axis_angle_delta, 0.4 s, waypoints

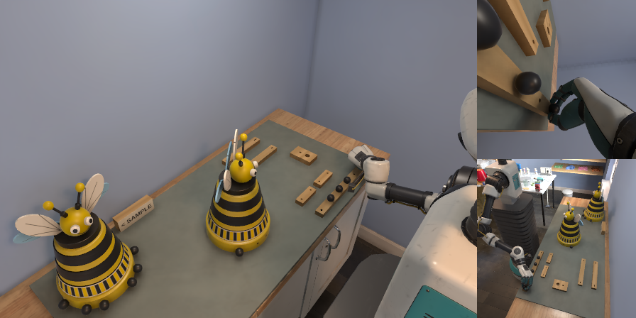R 374 -652 45, -3 -70 -72, 94 -26 21, 18, tips 15 29 124, 24 62 125, 6 62 125, -10 40 60, -21 40 55. Base. Camera 46 447 928, 51 -58 -63, -76 -65 -1

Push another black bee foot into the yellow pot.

position: 0.0 0.0 1.0; gripper: 0.4; thumb: 0.1 1.1 -0.3; index: -0.1 -0.5 -0.1; middle: 0.0 -0.4 -0.2; ring: 0.0 0.2 -0.4; little: 0.0 0.1 -0.3
base: 0.0 0.0 0.0
